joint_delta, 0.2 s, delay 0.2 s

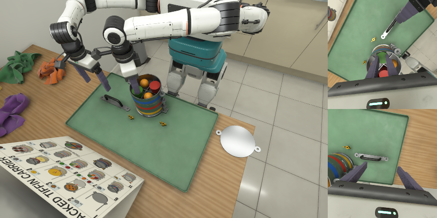R joints 107 46 -97 83 -79 97 -143, 519 -287 122, 0 0 -100, 0 -100 0, 114. L joints 118 -10 -108 55 -55 88 17, 483 -84 156, 0 0 -100, -69 -73 0, 24. Torso joints 303. Base. Camera 782 253 679, -42 -30 -85, -47 88 -7

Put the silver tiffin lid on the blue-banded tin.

R500500500501500499500500 L504499503497501505499499 B500500500
